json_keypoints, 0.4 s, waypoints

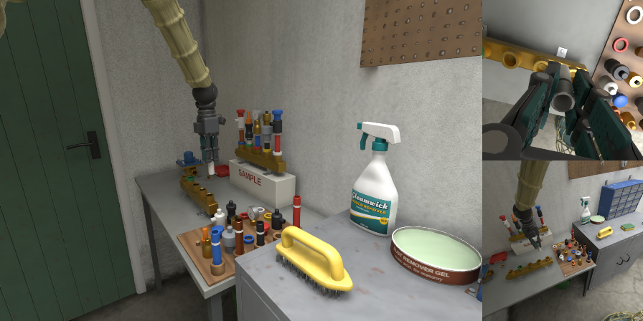R 834 -184 213, -1 -1 -100, -68 -73 1, 18. Camera 16 -543 449, 92 27 -28, 27 -96 -4
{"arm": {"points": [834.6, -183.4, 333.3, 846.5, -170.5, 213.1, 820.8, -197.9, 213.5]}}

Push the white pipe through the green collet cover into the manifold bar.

{"arm": {"points": [911.0, -64.1, 340.7, 917.5, -57.3, 220.7, 903.8, -71.9, 220.7]}}
